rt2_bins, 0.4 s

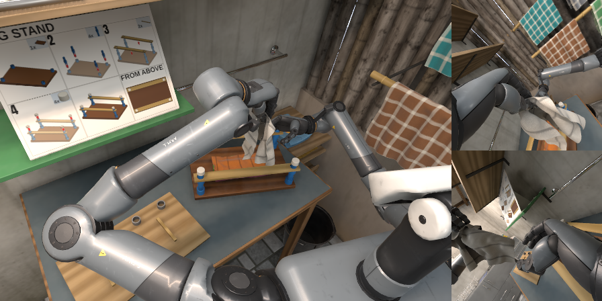R 574 -83 1088, -67 74 -5, 74 68 5, 36, tips 17 21 124, 26 73 125, 6 73 125, -15 73 121. L 486 19 1263, 23 -32 -92, -43 82 -38, 0, tips 16 -40 125, 24 -52 125, 6 -53 125, -13 -48 121. Base. Camera -51 303 1730, 66 -23 -71, -27 -96 7

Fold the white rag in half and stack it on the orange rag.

0 112 128 127 151 152 125 160 128 128 128 128 128 128 128 128 128 128 128 128 121 126 140 130 128 89 255 128 128 128 128 128 128 128 128 128 128 128 128 128 128 128
